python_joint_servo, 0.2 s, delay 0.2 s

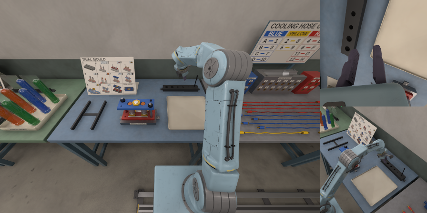R joints 3 33 17 81 -54 67 -110, 675 14 204, 31 -30 -90, -86 -50 -12, 27. Torso joints 431. Base. Head 0 47. Camera 20 185 618, 68 0 -73, 0 -100 0
arm.servo_j([0.059, 0.572, 0.301, 1.406, -0.947, 1.176, -1.922])
arm.gripper.move(0.027)
torso.move(0.431)
base.move(0.000, 0.000, 0.000)
head.move(0.000, 0.821)

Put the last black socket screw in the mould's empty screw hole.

arm.servo_j([0.132, 0.711, 0.246, 1.225, -1.062, 1.044, -2.129])
head.move(-0.002, 0.821)
